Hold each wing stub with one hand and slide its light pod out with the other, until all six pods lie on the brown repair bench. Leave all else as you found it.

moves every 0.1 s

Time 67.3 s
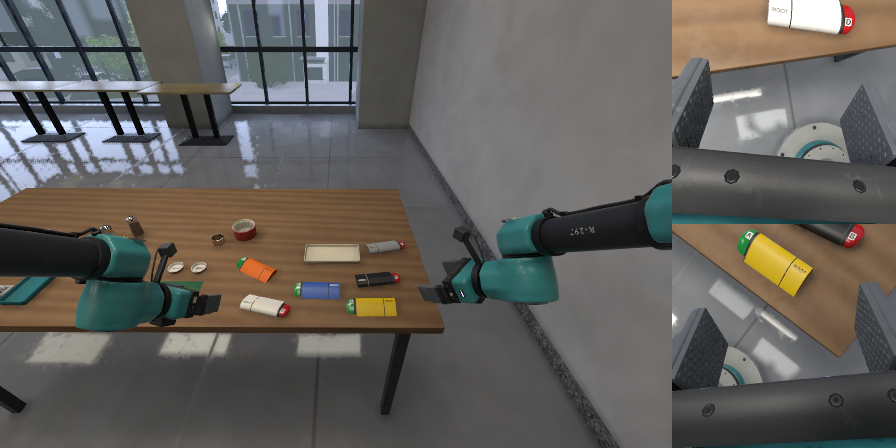C536 R558624366447562558572497569094 L422630359526572564595494469094

R500500500500500500480 L500500500500500500470
R499501502500499500500 L504501504500502500500
R497504504500497499500 L510502509500505501500
R494509507499493498500 L520505517501510501500
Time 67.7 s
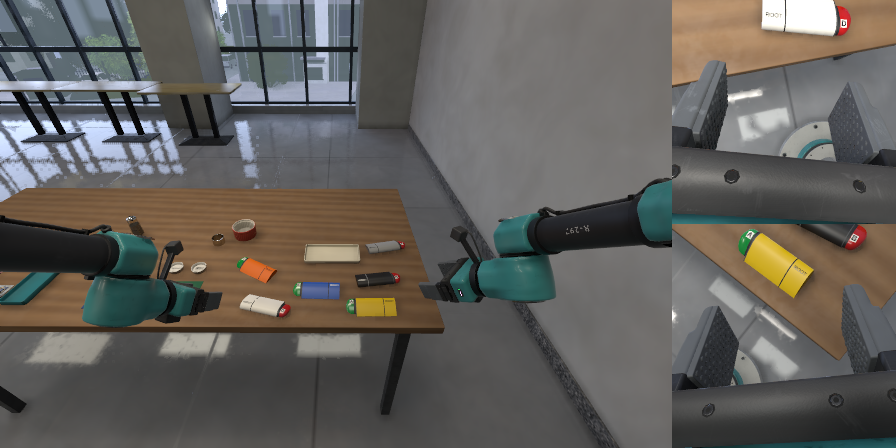C536 R557625367446563556570497571074 L425631362529572563593494464070

R492513511499490497500 L531507525501514502500
R490516513499488496500 L538510530501517502500
R489516513499487496500 L542510529501519502500
R489517513498488496500 L543512527501519502500
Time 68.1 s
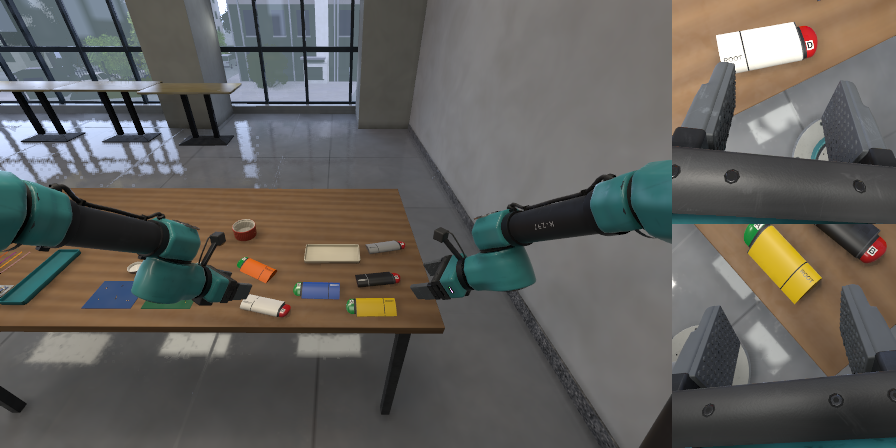C536 R553632372440567544555495583074 L442635374542572554580498440064

R490518512498488496500 L545512524501518503500
R489519512499488496500 L546513522501518503500
R490519511499488496500 L547513519501518502500
R490519511498488496500 L548515517501518502500
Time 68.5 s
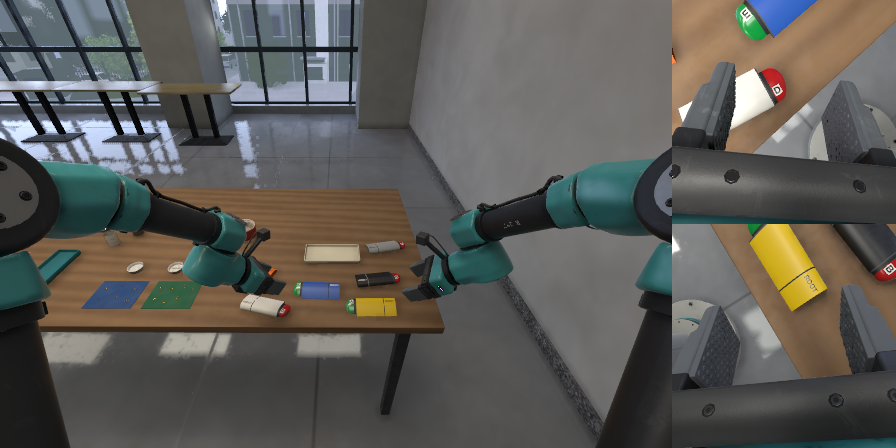C536 R549640378438572531539494592074 L463641383553574542561501421064

R490519511498488495500 L549516515501518503500
R490520511498488495500 L550517512501518503500
R491520509498488495500 L550517509501518503500
R491521510498488495500 L551518507501518504500
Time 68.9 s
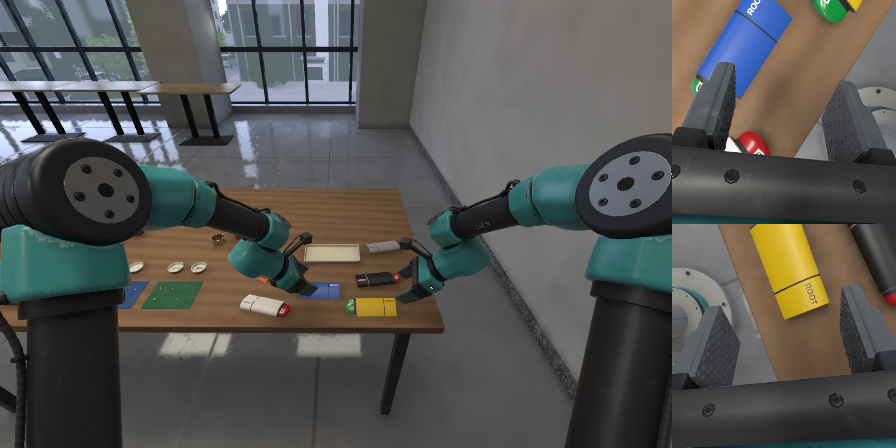C536 R544649382439577516520495598074 L485649387559576527536505407064

R490521510498488495500 L551519505501518504500
R491522509498489494500 L550520502500518504500
R491521508498489494500 L549521500501518504500
R493518508498490495500 L542518499501515503500
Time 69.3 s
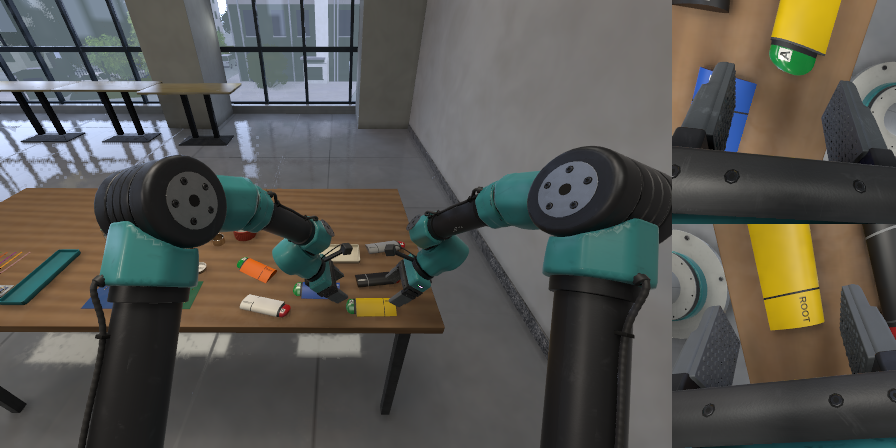C536 R540658386443582503503498600074 L506658388559580512509508401064

R495513505499493497500 L529512498500510502500
R497507503500497498500 L517507498500505501500
R499502501500499499500
L500500500500500500500
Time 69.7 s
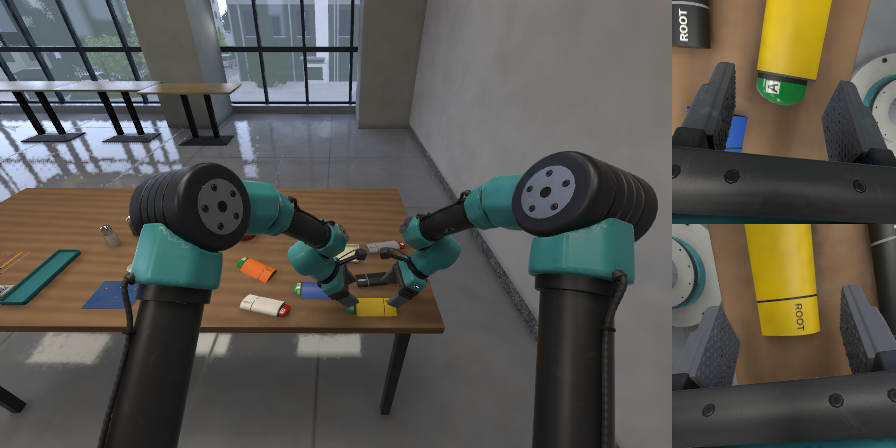C536 R539661387445584500498498600074 L513661387559581508502508400064

R500500500
hold
R500504500 L502504500
R501510500500501500500 L505510500500501500500
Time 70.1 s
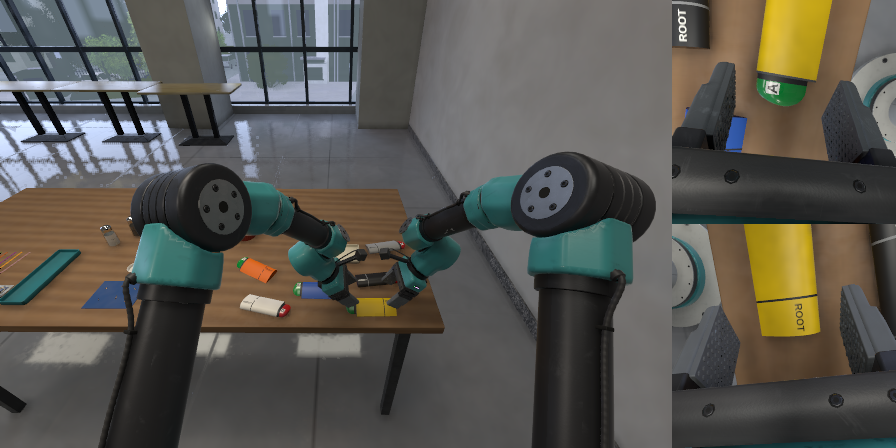C536 R539662387445584500498498600074 L513662387559581507502508400064

R501517499 L508517500
R501524499500502500500 L510522499500501500500
R500525499 L509524499
R499521499 L505521500
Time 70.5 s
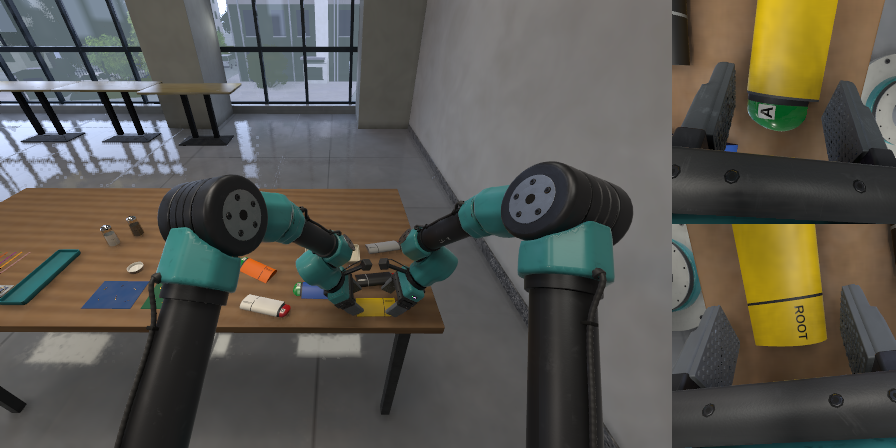C536 R540672387445584501500499600074 L517671387559581506501507400064

R499515500 L501515500
R500509500 L500508500
R500504500 L500504500
hold
hold
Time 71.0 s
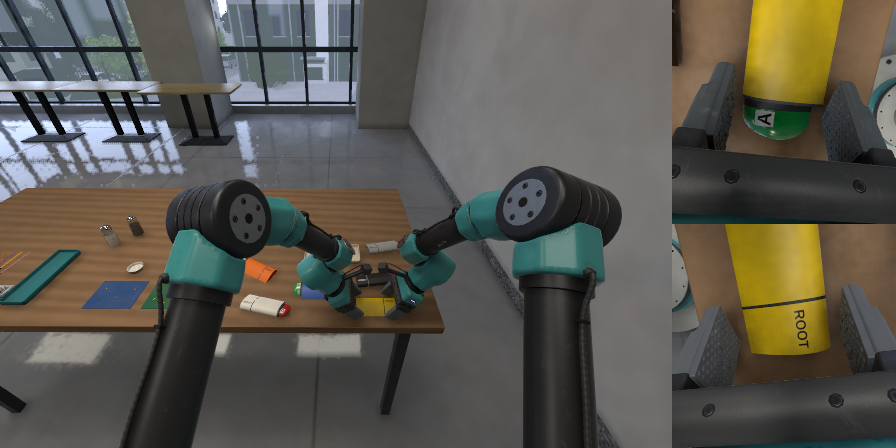C536 R539675387445584501500499600074 L517674387559581506501507400064

R500502500501500500475 L500501500501501500475
hold
L500501501
R500502502501500500500
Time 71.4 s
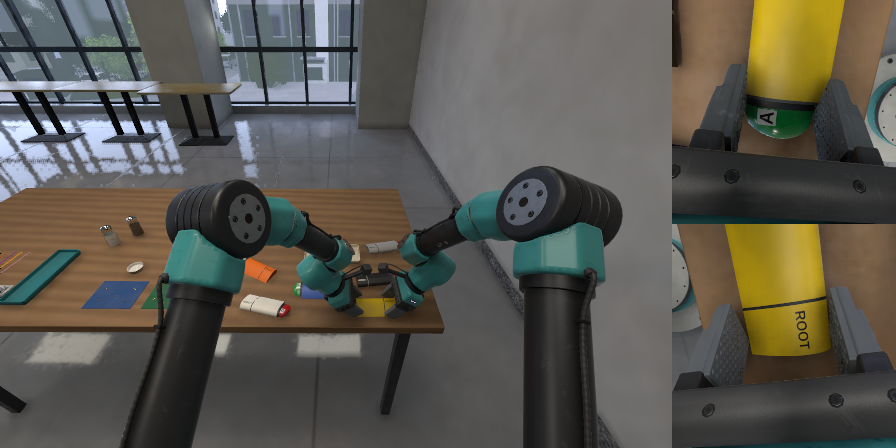C536 R540675386445584501500499600060 L517674387559581507500508400049

hold
hold
L500501499500499500500
R499501501501497500500 L500501497500497500500
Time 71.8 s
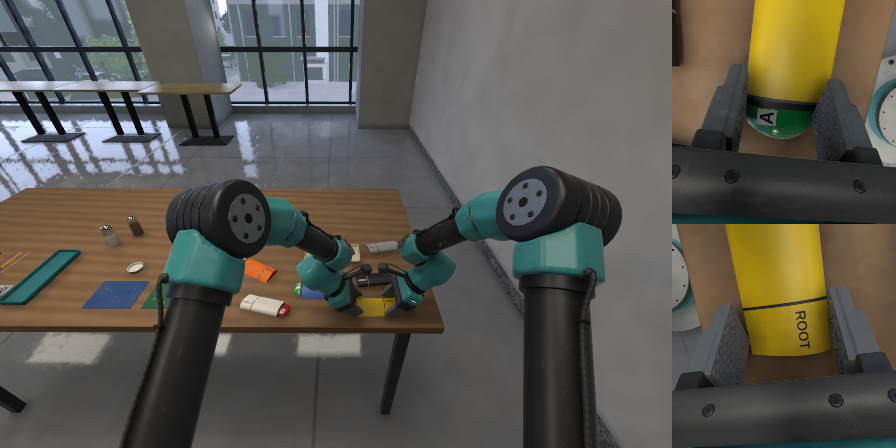C536 R540675387445584500499499600059 L517674387559581508501508400049

R499501500501495500500 L500501495499495500500
R500501499501495500500 L501501494499495500500
R500501500501495500500 L500501495500495500500
L497501496
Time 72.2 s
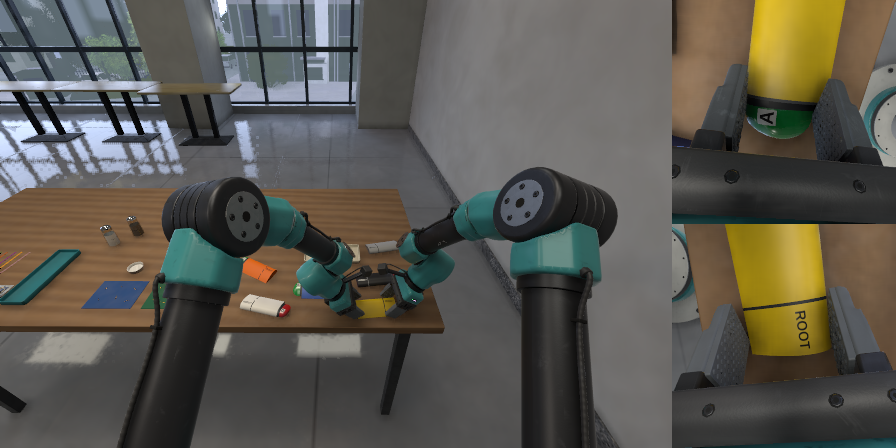C536 R539675387445584496492499600059 L517674385558581512509509401049

R500502500 L493501497
L489501498
L486501498
L484501498
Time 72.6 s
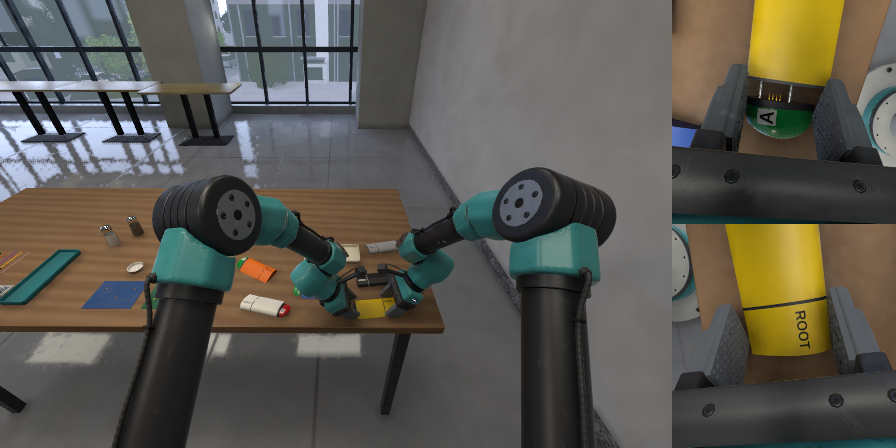C536 R539675386445584496491499600059 L513674384558580512509508401049

L485500497
L486498492
L488496488
L490499488
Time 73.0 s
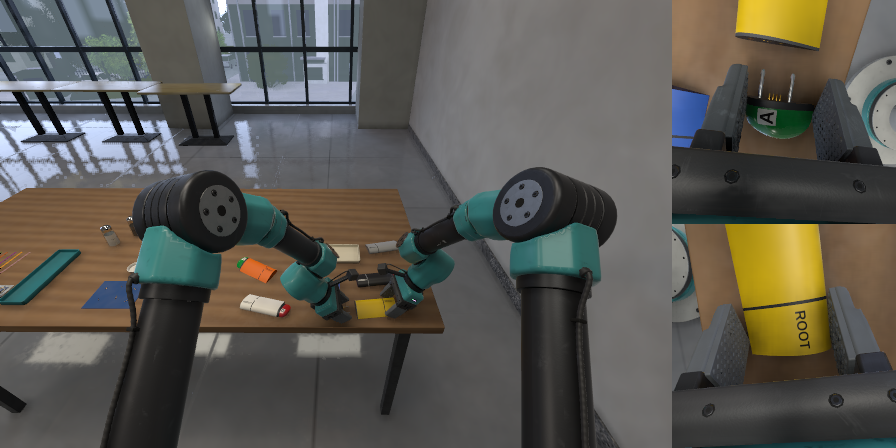C536 R539675386445584497492499600059 L507673381558581512509509401049

L493503490
R500501500500502500500 L496503494499500500500
R500501501500505500500
R500501501501506500500
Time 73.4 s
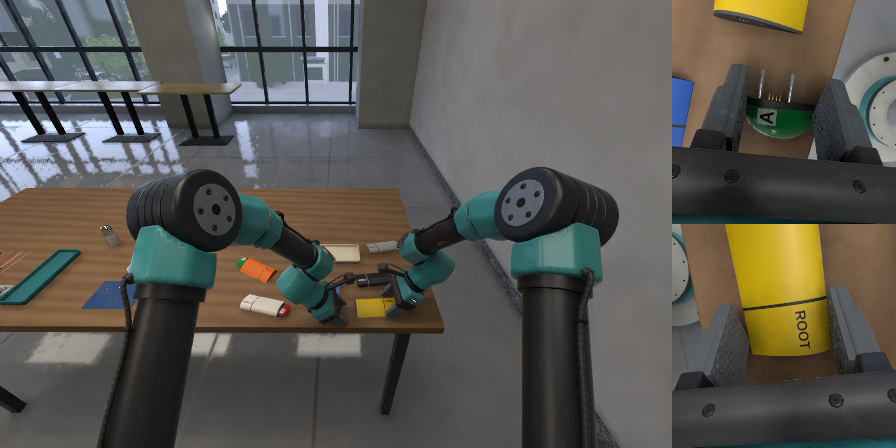C536 R539675387445584499496499600059 L505674378558581512509508401049

R500501501501505500500
R500501500500503500500
hold
hold
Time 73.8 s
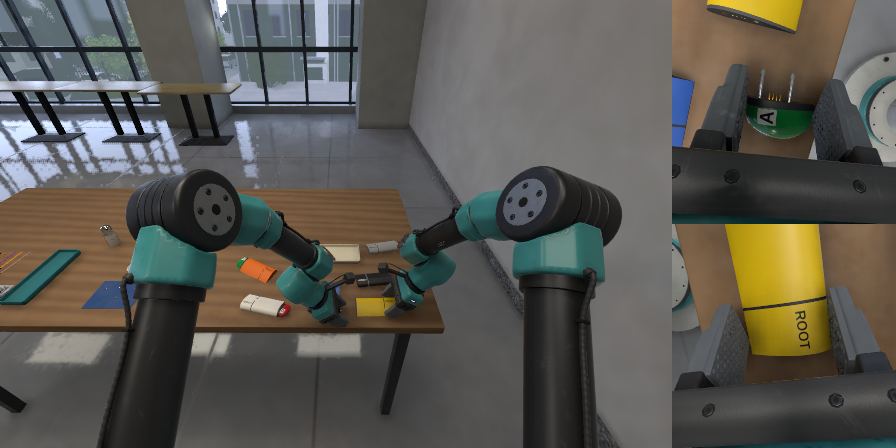C536 R540675387446584501500499600059 L505674378558581512509508401049

R499501500501500500512 L500500500500500500525
hold
hold
hold
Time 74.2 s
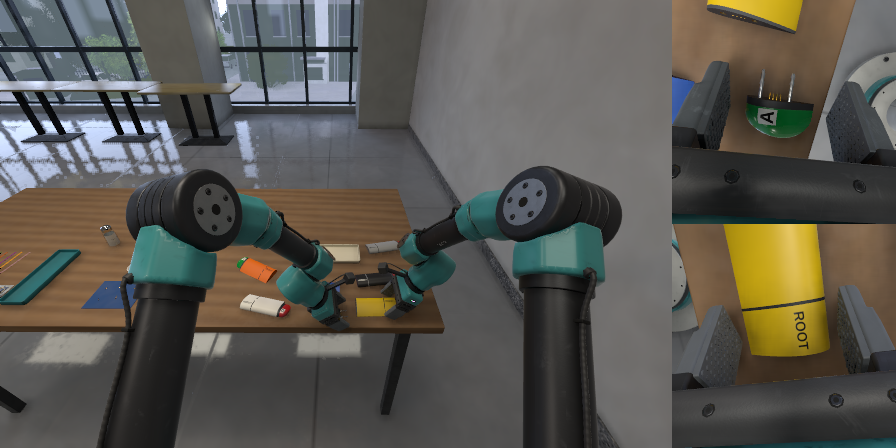C536 R539675387446584502500498600070 L505674378558581512509508401074

hold
R500497499 L500496500
R500491499 L500490500
R500481501 L501481501
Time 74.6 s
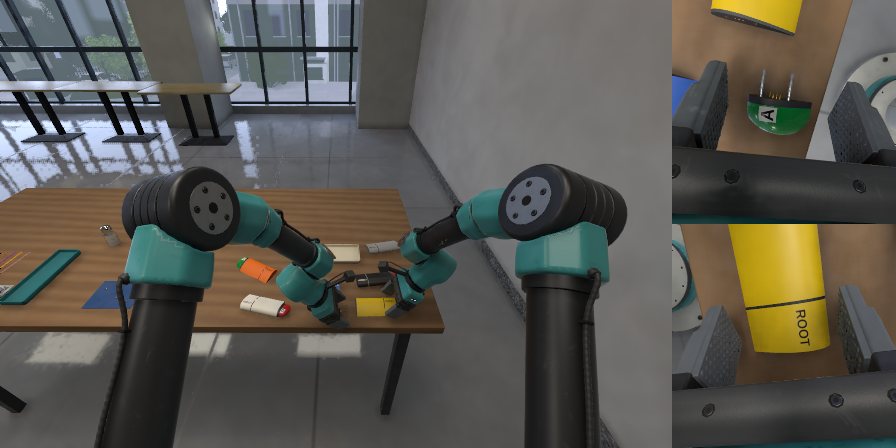C536 R540672387446584501500498600071 L505671378558581512509508401074

R500472503499500500500 L502472504
R503473512499499501500 L506474514499500500500
R507482523498497502500 L512483528498499500500
R510492533496496502500 L518494539497499501500
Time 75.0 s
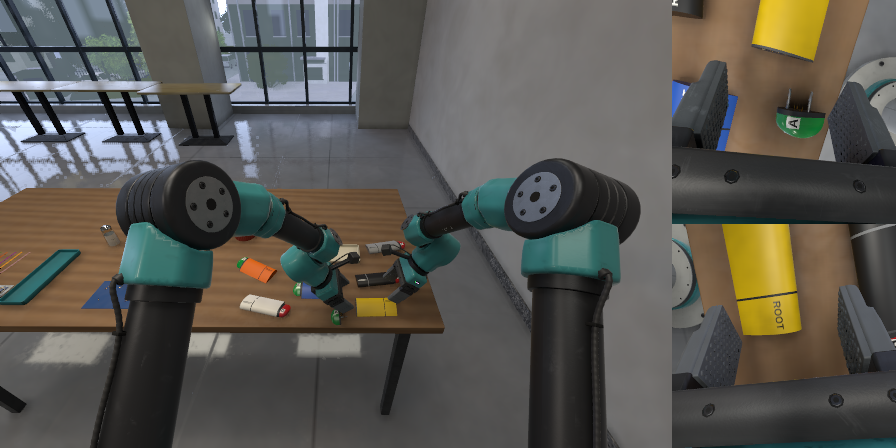C536 R542662394444583498497501600071 L509662387558581510510505401074

R512497539496496502500 L521499545497499501500
R512501541496495503500 L522503548496499501500
R512503540496495503500 L521505548496499500500
R510505535497496502500 L518506541497499500500
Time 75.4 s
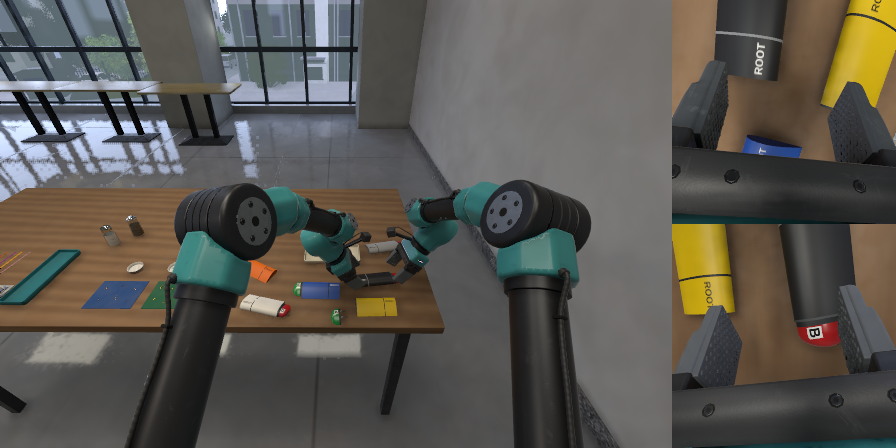C536 R547663411442580488490507599071 L519663407557582506511499401074

R507503524498498501500 L512504528
R504502513499499501500 L507502516500499500500
R502501505
hold
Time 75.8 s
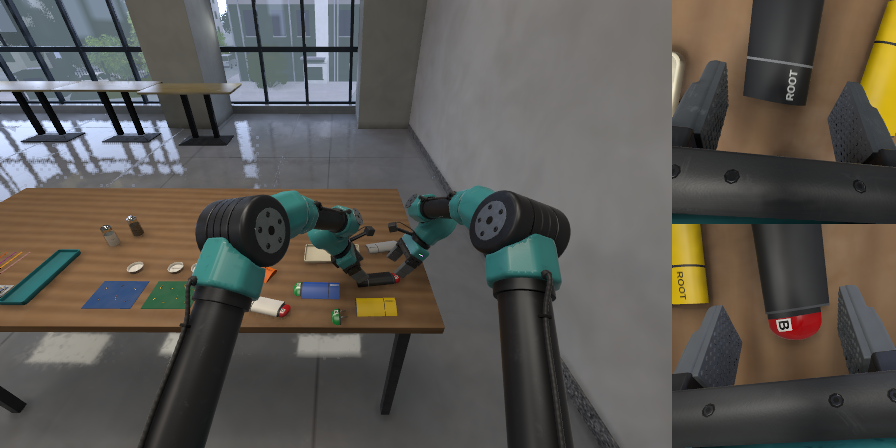C536 R549664416441579486488508599071 L521664413556582505512498401074

hold
R499501500500500500493 L500501500
R498505500 L502505501
R497510500 L505510501
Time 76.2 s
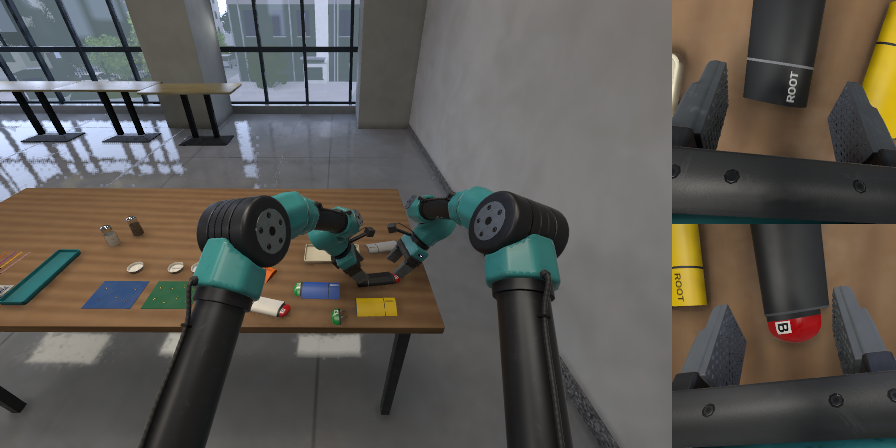C536 R548665416441579486488508599064 L522666413556582506512499401074

R497516500 L507516501
R496519500 L507520501
R497519500 L505519501
R498514500 L502515500
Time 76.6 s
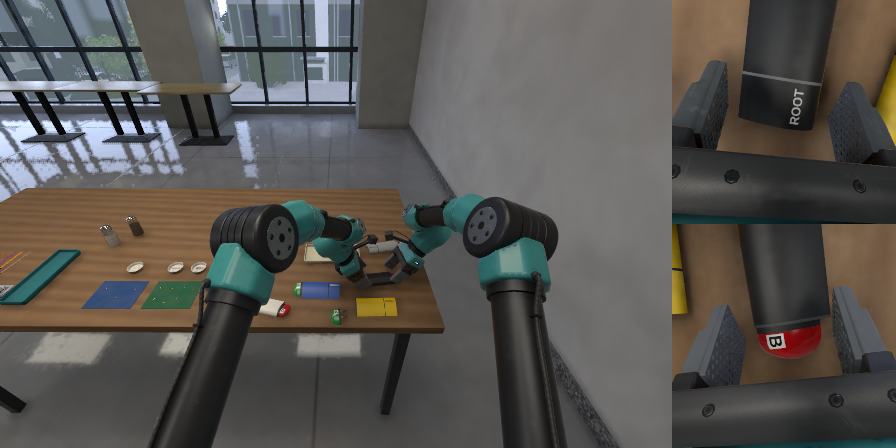C536 R547673416441579486488508599064 L524673413556582505512499401074

R499509500 L500509500
R499505500 L500505500
R500502500
hold
hold
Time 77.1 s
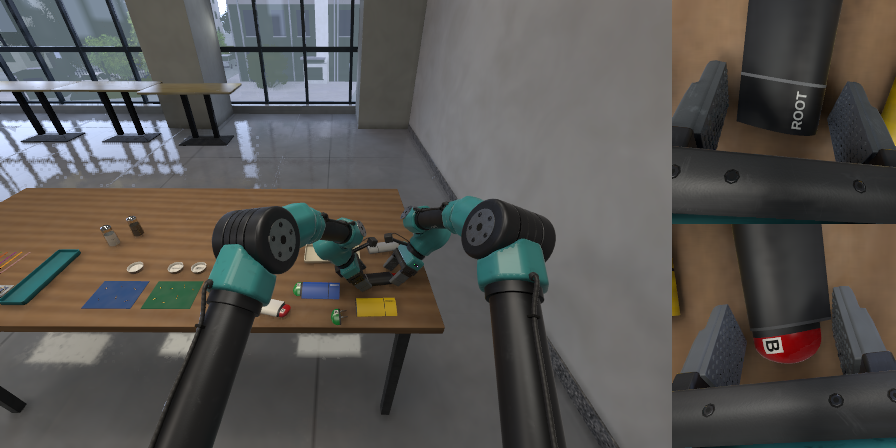C536 R547674416441579487488508599064 L524675413556582506512499401074

R500502500500500500475 L500501500499500500475
hold
hold
hold
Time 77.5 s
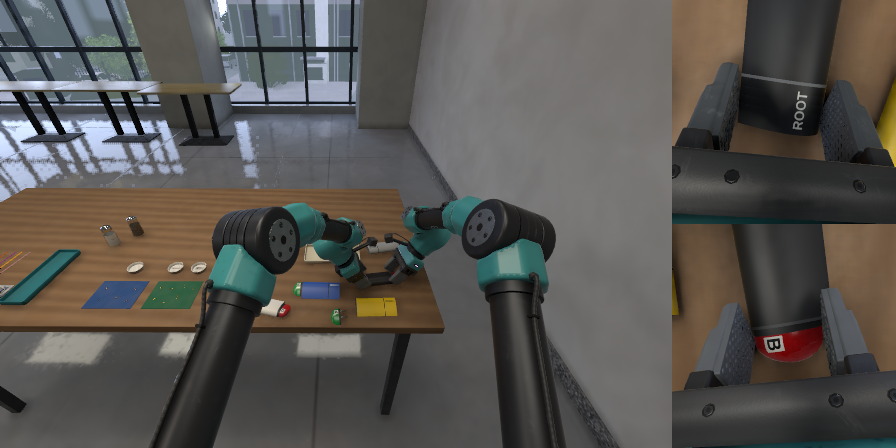C536 R547674416441579487488508599049 L524675414556582505512498401059

hold
hold
R501501500
R505501500
R509501501 L500502500
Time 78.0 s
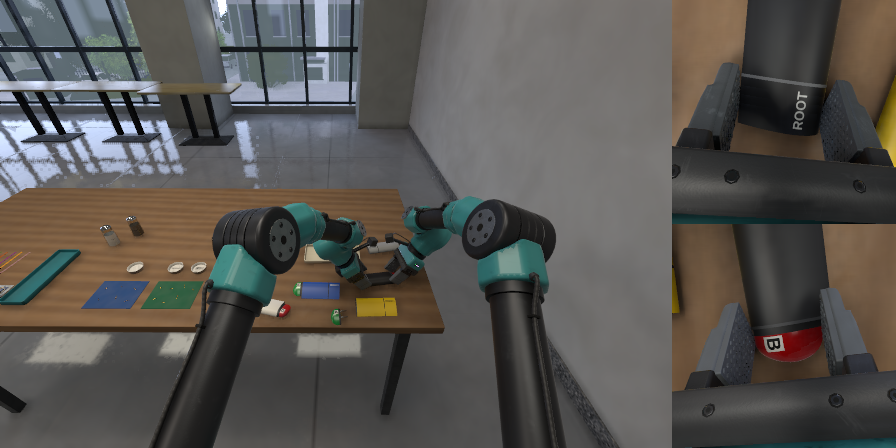C536 R547674416440579486488508599049 L525675413557582505512498401059

R512501501 L499502500500500500500
R515501502
R517500502
R516500502
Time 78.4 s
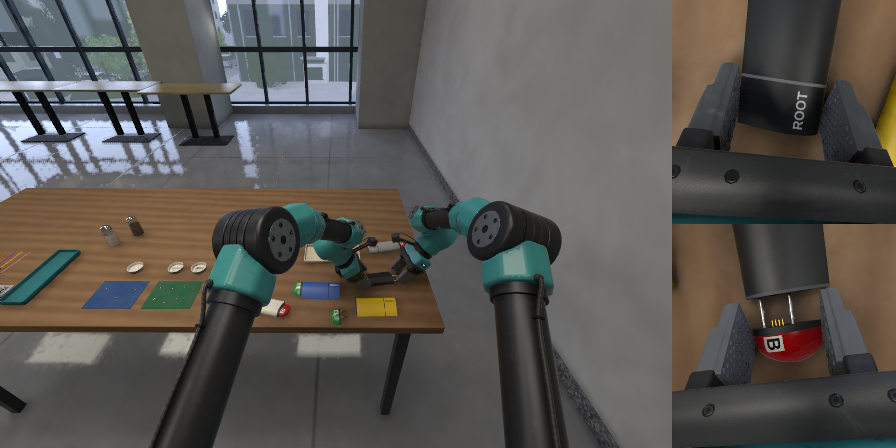C536 R553674417441579487488508599049 L524675413557582506512498401059

R515500502
R514500502
R514500502
R511500502 L500502500
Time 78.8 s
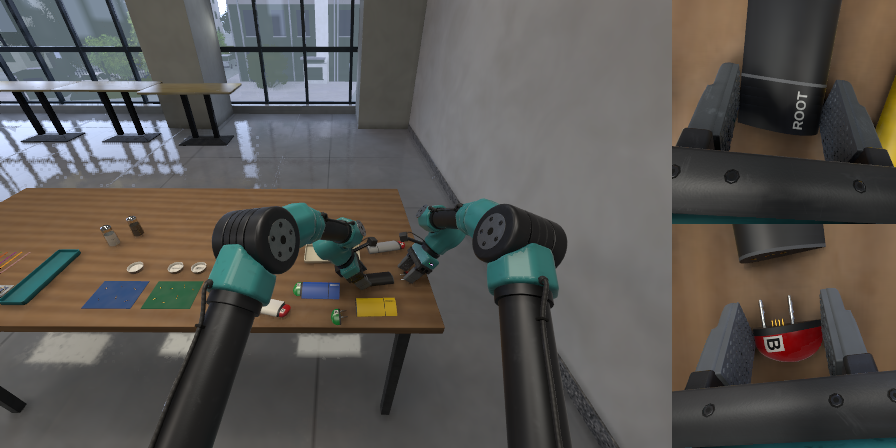C536 R559674418441579487488508599049 L524675413557582506512499401059

hold
R501500500
hold
hold
R500500500500500500515 L500502500500500500525
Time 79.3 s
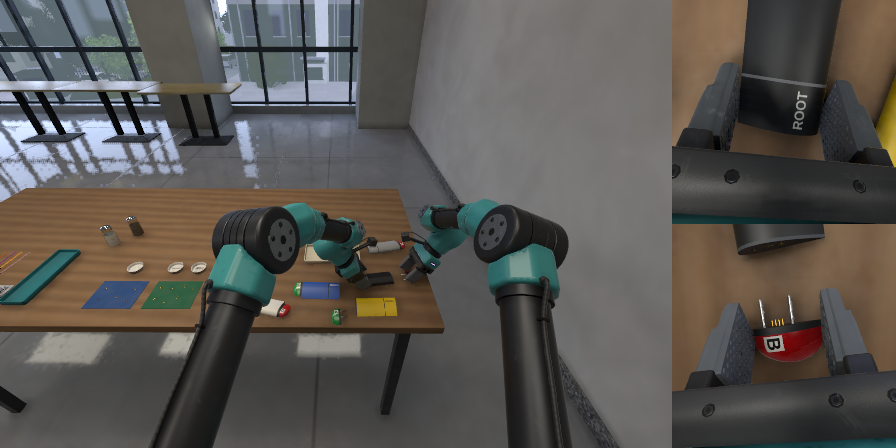C536 R560674418441579487488508599049 L524675413557582505512498401059

hold
hold
hold
hold
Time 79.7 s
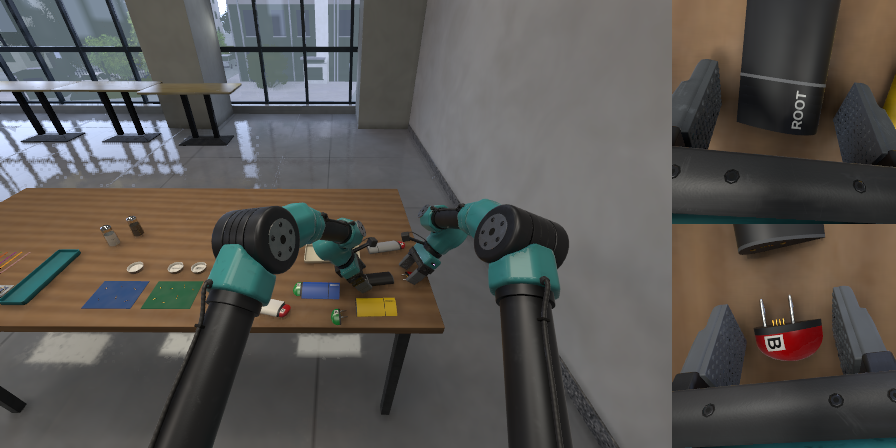C536 R560674418441579487488508599064 L524675413557582506512499401083

hold
R500497500 L500498501
R500490500 L500492500
R499481501 L501482501
R499473502 L502472504500499500500
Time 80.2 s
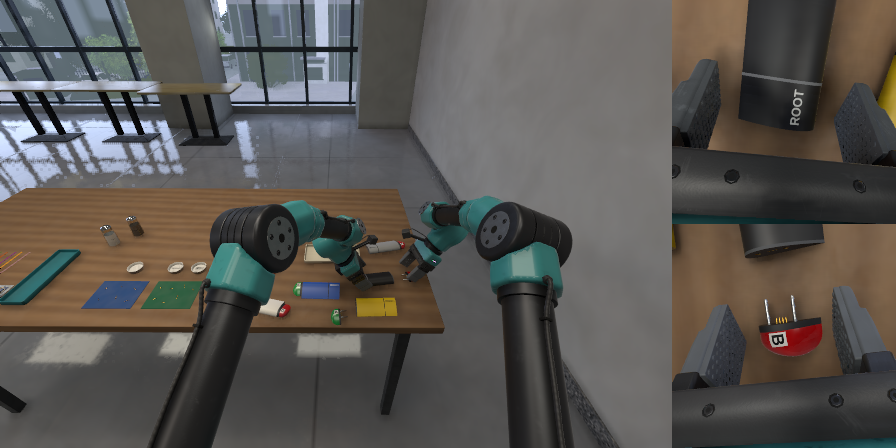C536 R560670418441579487488508599064 L524671413557582506512499401084

R500473508500501500500 L505472514500496498500
R500482517500503500500 L511481529501492496500
R498493525499504500500 L516491542502488495500
R498498529500503501500 L519496549502486494500
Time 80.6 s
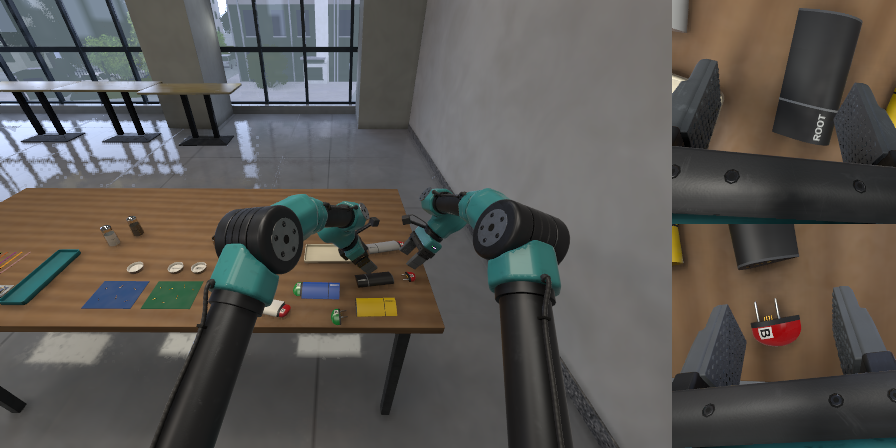C536 R560662425440579489492508599064 L529663425559579513523499403084

R498502530500503501500 L519500552502485494500
R498505530500504500500 L519503553502485494500
R498505526500504500500 L516504545503487494500
R499504519 L512504533502490495500
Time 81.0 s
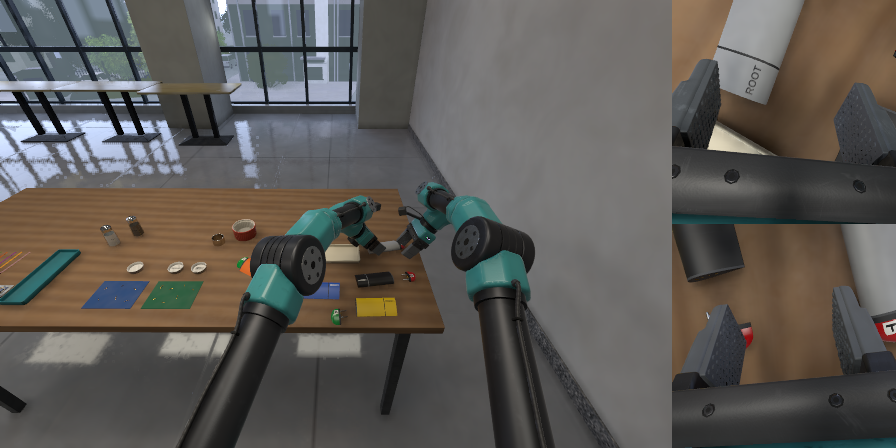C536 R559663437440579491497508600064 L537663446561574527542498409084

R499502511 L507502520502494497500
hold
L501500502
hold
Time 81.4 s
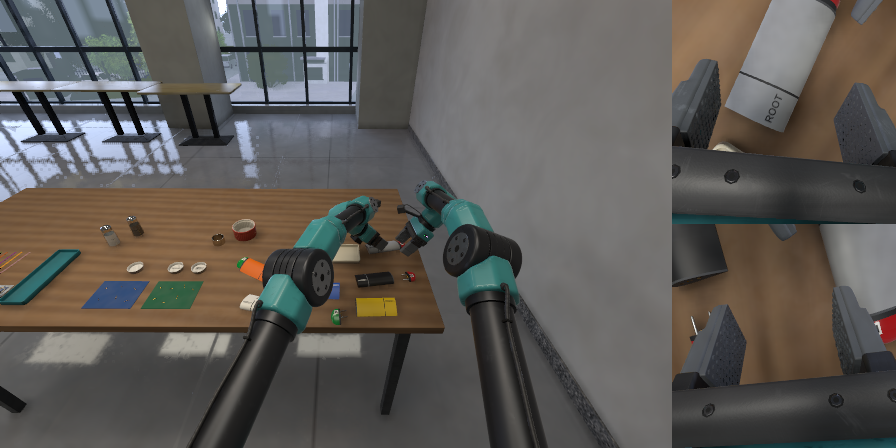C536 R559664440439579492497508600064 L539664452562572532547498412084

hold
L502505501500500500508
L504510502
L505517503
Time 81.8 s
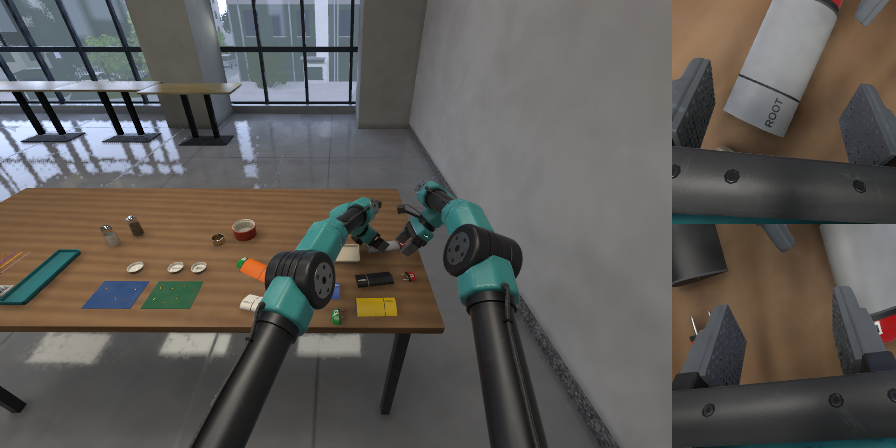C536 R559664440439579492497508600064 L540666452562572532547499412092

L505520503
L503518502
L501513501
L500509501
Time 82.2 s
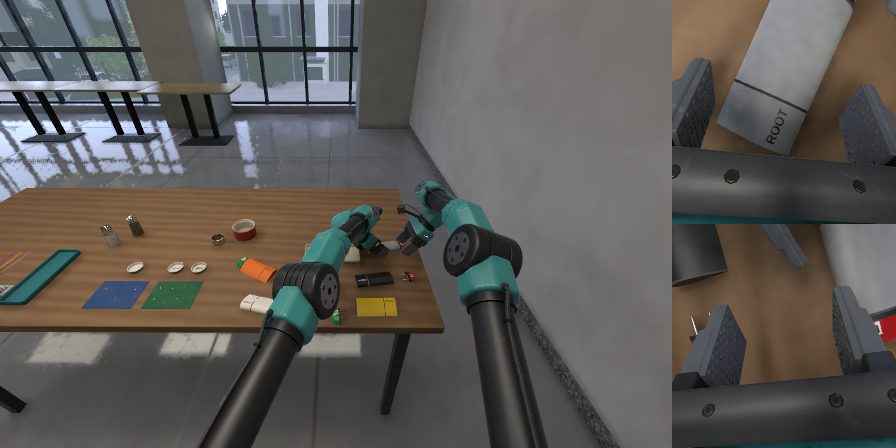C536 R559664440439579492497508600064 L541673453562572532547498412092

L501505501
hold
hold
L495501494500506500460
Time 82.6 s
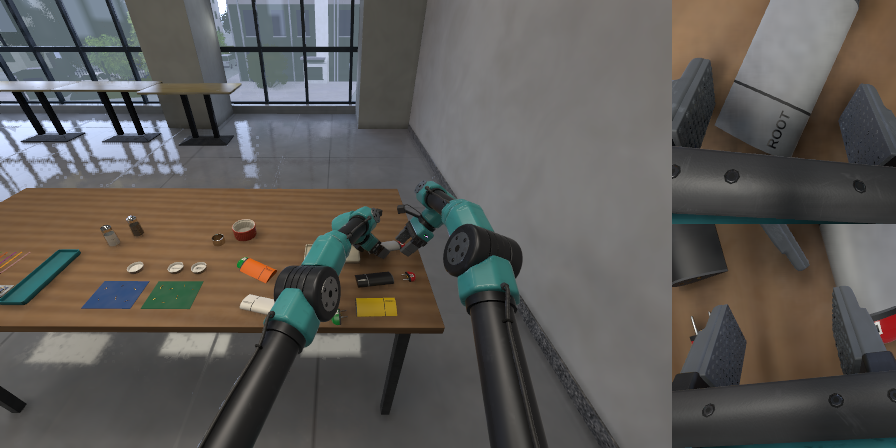C536 R559664440439579492497508600064 L541675453562572532547499412092

L491501490500511500460
L493501493499509500460
R500501500500501500500
hold
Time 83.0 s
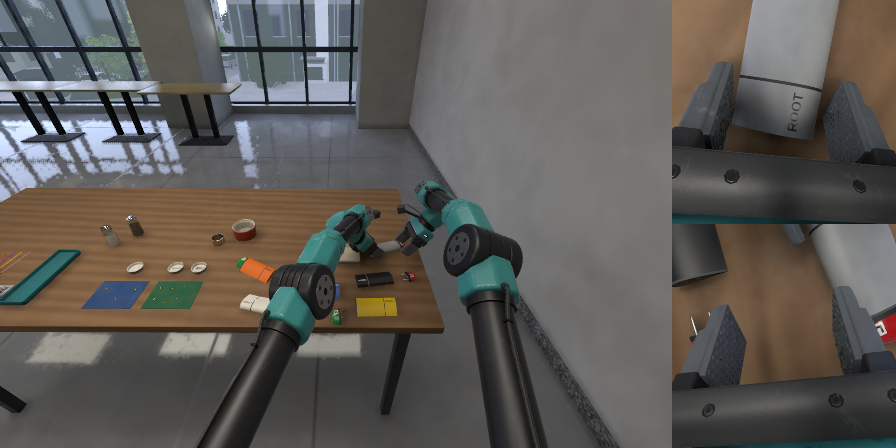C536 R559664440439579492498508600064 L539674451565572525537499407062

L500501498
L499501496500503500500
R500499501 L499501492499506500500
L497501487499511500500
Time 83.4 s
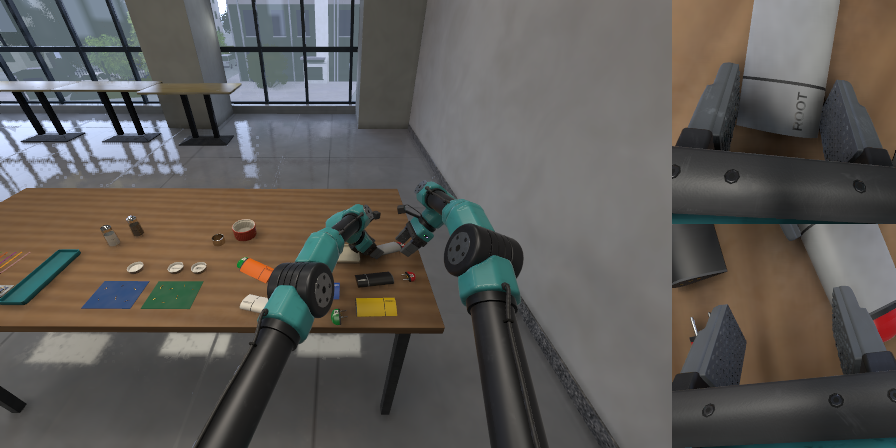C536 R559664440439579492498508600064 L538674449566572522532499405059

R500500500 L496501483500515500500
L495501481499516500500
L495501481499516500500
L496501485500513500500
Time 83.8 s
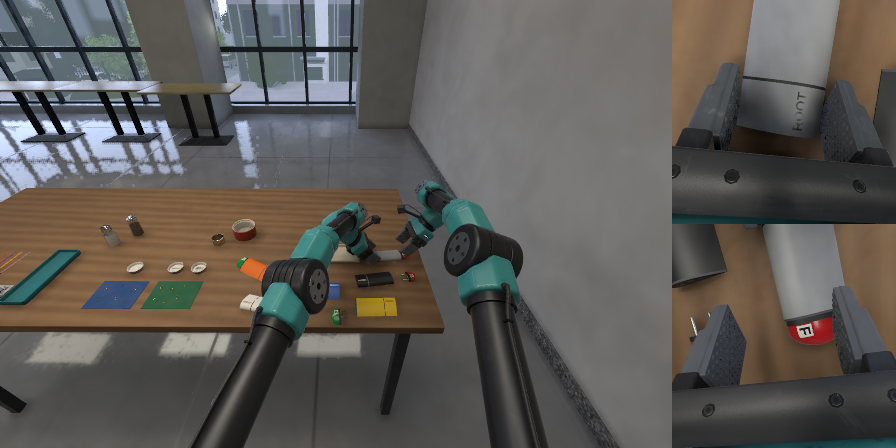C536 R559664440439579492498508600064 L536674441569572506510499400059

L498501490499508500500
L499501495499504500500
hold
hold
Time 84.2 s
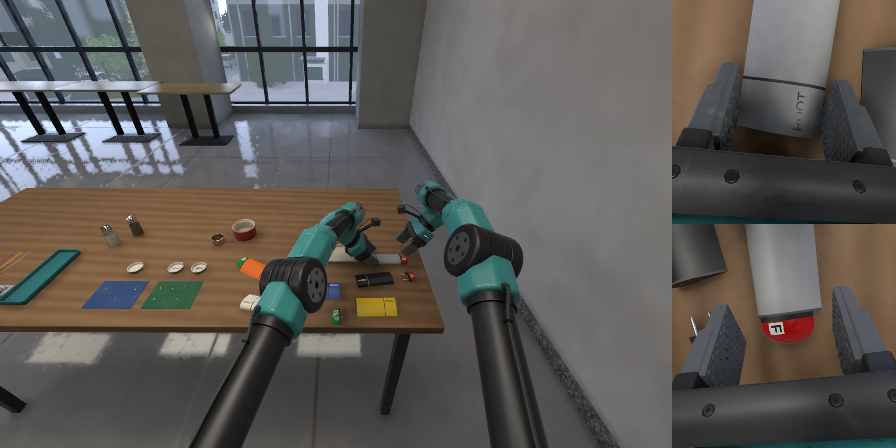C536 R559664440439579492498508600064 L535674439570572500502499400059

hold
R499505498
R498511497
R498517497500501500500
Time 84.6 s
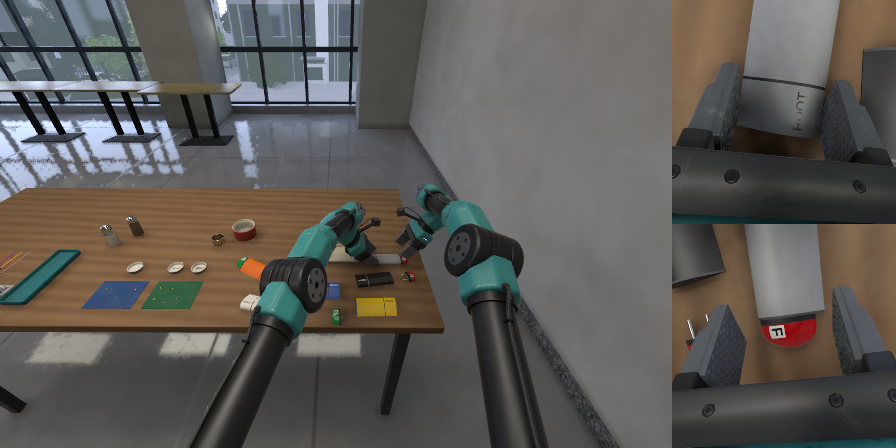C536 R558667439439579493499508600064 L535674438570572500502499400059

R497520497
R498517498
R499513499
R500509500
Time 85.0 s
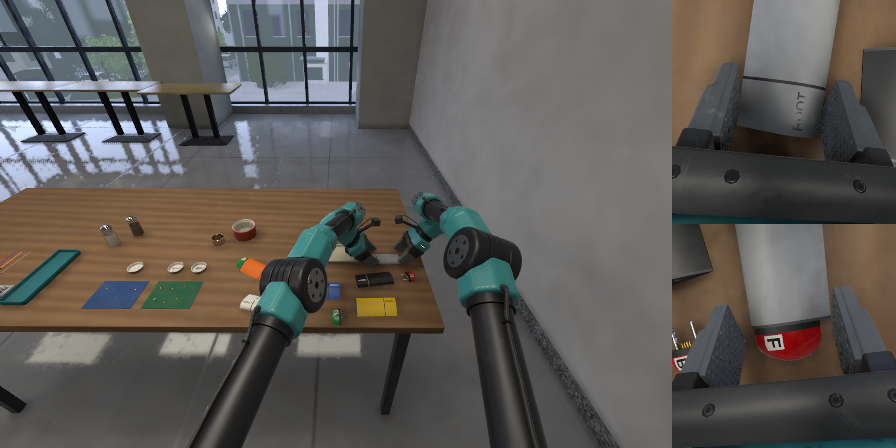C536 R558674438439579493499508600064 L535674438570572500502499400059

R500506501
hold
R500501500500501500500
hold
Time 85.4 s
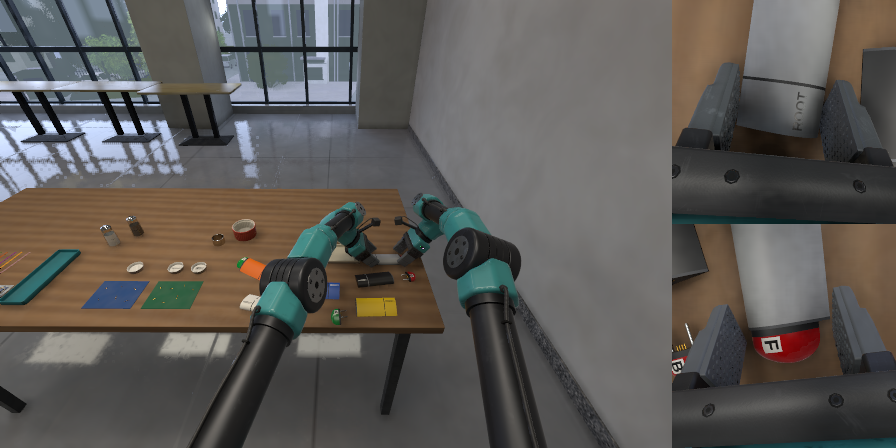C536 R558674439439579494500508600064 L535674439570572500502499400059

hold
R500501500500500500475
hold
hold
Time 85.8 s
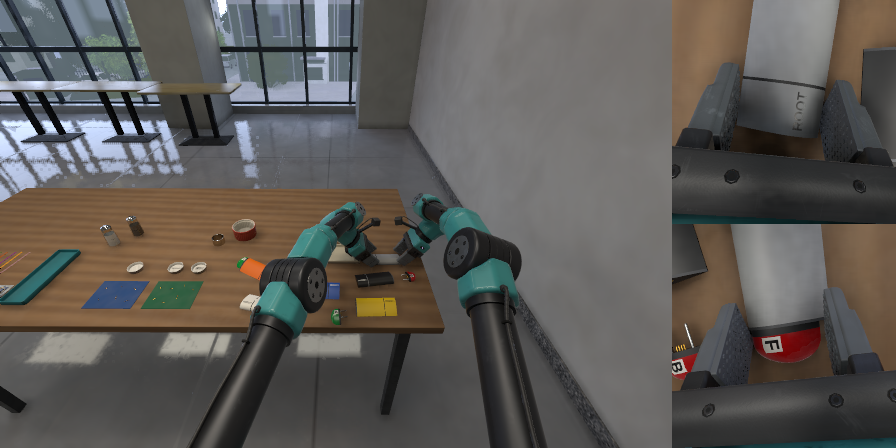C536 R558675438439579494500508600050 L535674439570572501502499400059

hold
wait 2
R500501500
R503501500 L500502499
R507501500
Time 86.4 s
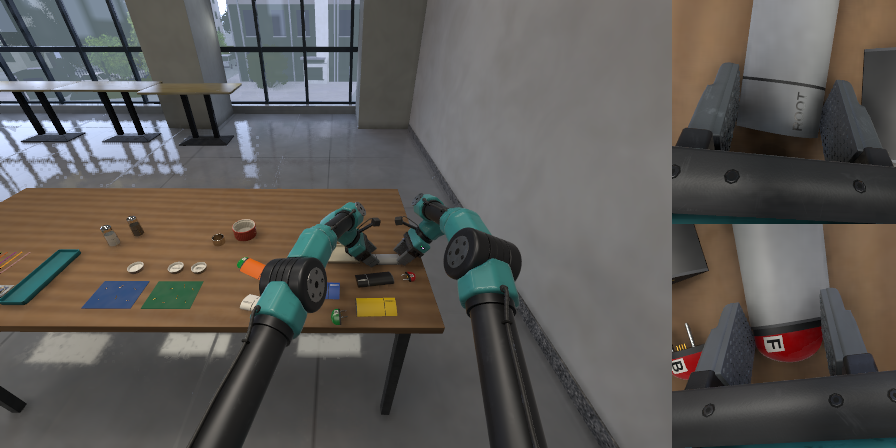C536 R558675438439579493500508600049 L536674439570572501503499400059

R511501500 L500502499
R514501501
R516500501
R516500501
